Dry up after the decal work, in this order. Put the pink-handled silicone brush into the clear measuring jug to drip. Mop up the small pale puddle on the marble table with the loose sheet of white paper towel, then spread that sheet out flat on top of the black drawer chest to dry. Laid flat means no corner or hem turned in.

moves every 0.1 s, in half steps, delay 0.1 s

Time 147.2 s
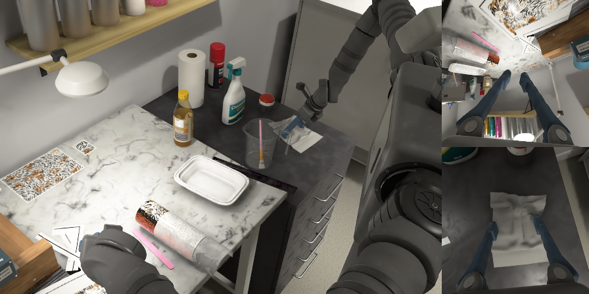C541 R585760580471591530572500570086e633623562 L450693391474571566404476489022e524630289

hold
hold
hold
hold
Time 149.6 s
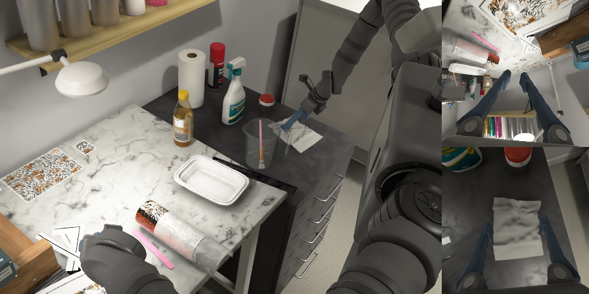C541 R586752581470591530572500570111e633614561 L450693391474571566404476489022e524630289

R489500508500506500460
R478500518500514500460
R460498536500526500460
R446498547500536500500
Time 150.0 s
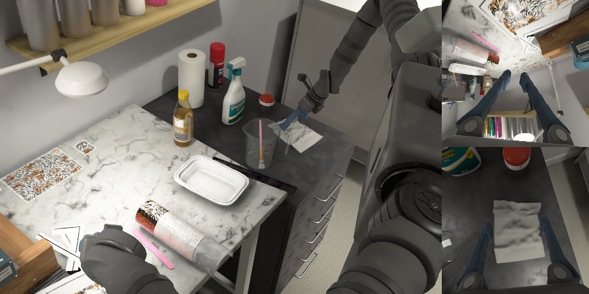C541 R583752584472591532576500565111e629614561 L450693391474571566404476489022e524630289

R438498554500542500500
R435502551500542500461
R450518538500532500500
R467532522
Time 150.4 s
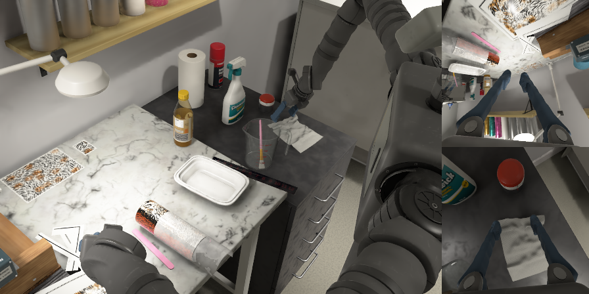C541 R575752591480591537588500548071e617614561 L450693391474571566404476489022e524630289

R487538509
R494530504
R499518502
hold
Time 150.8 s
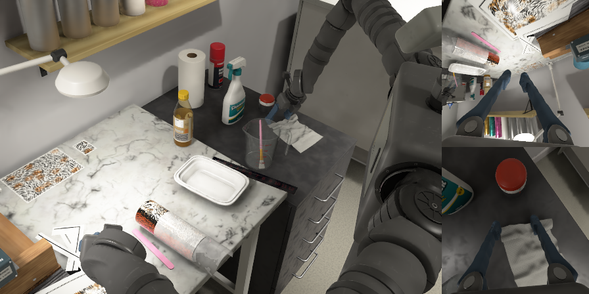C541 R572758593482591538590500544060e609620560 L450693391474571566404476489022e524630289

R500504500
hold
hold
hold
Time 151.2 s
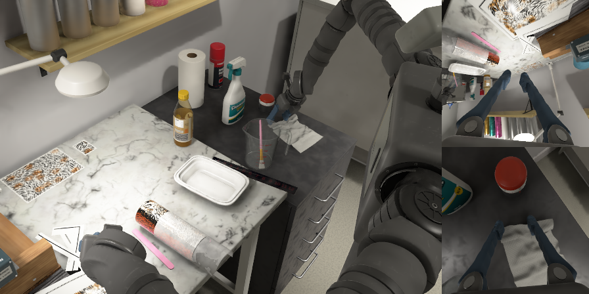C541 R572758593481591538590500544056e609620561 L450693391474571566404476489022e524630289

hold
hold
R500504500e520510505
R500508500e531518509
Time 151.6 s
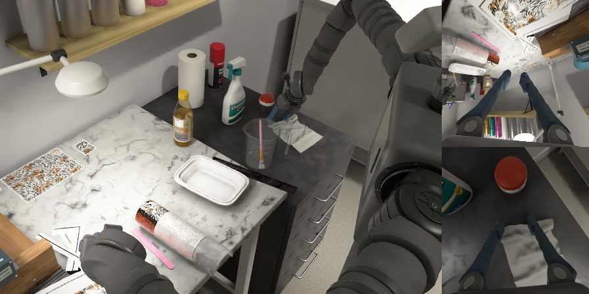C541 R572758593481591538590500544056e609620561 L450693391475571566404476489022e524630289

hold
hold
hold
hold
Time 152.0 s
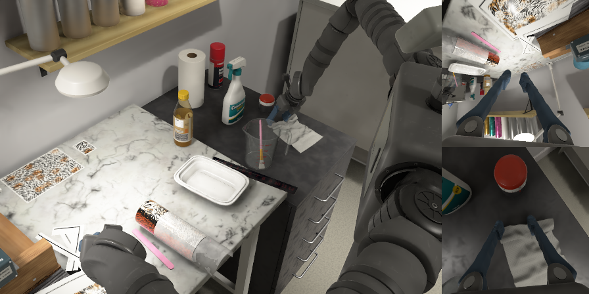C541 R572759593481591538590500544056e613622561 L450693391474571566404476489022e524630289

hold
hold
hold
hold
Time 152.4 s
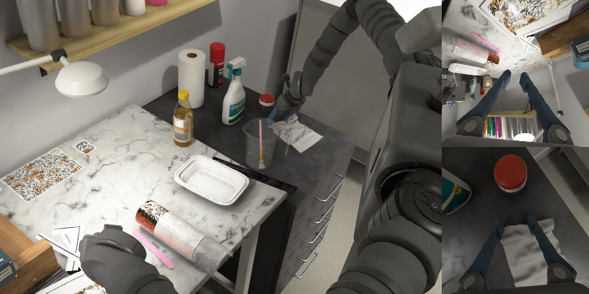C541 R572759593481591538590500544056e613622562 L450693391474571566404476489022e524630289

hold
hold
R500488500
R502474501
